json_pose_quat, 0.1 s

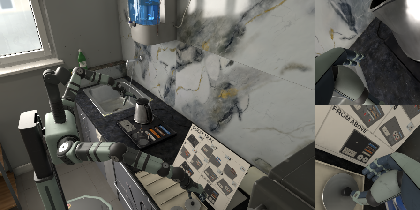R 625 -572 890, 0 -1 -100, 94 -33 0, 37, tips 13 14 104, 17 62 105, 4 65 105, -10 66 102. L 561 407 941, 0 0 -100, -96 -28 0, 81, tips 12 19 99, 17 -97 101, 3 -98 100, -11 -99 97. Base. Camera 162 -1299 1928, 30 81 -50, 93 -36 -3
{"right": {"position": [0.625, -0.572, 0.890], "rotation": [0.002, 0.815, 0.580, -0.003], "gripper": 0.037, "thumb": [0.013, 0.014, 0.104], "index": [0.017, 0.062, 0.105], "middle": [0.004, 0.065, 0.105], "ring": [-0.010, 0.066, 0.102]}, "left": {"position": [0.561, 0.407, 0.941], "rotation": [0.001, -0.801, 0.598, 0.001], "gripper": 0.081, "thumb": [0.012, 0.019, 0.099], "index": [0.017, -0.097, 0.101], "middle": [0.003, -0.098, 0.100], "ring": [-0.011, -0.099, 0.097]}, "base": [0.000, 0.000, 0.000]}

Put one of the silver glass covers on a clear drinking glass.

{"right": {"position": [0.622, -0.571, 0.886], "gripper": 0.041, "thumb": [0.013, 0.012, 0.104], "index": [0.018, 0.065, 0.105], "middle": [0.004, 0.066, 0.105]}, "left": {"gripper": 0.080, "thumb": [0.013, 0.019, 0.099], "index": [0.017, -0.100, 0.098]}}
